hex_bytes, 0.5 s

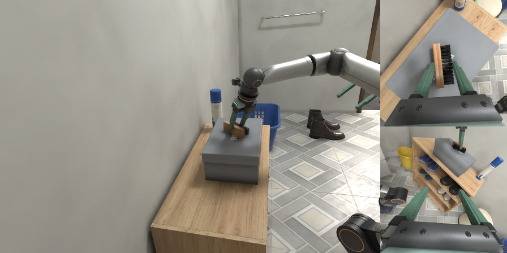R 605 404 978, -84 50 -20, -38 -28 88, 80. L 137 430 905, -20 90 39, 88 0 47, 45. Camera 586, -5 42 91, 99 11 0

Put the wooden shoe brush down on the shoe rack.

8008007FF8008008000006A640263193B85D9EA8E3
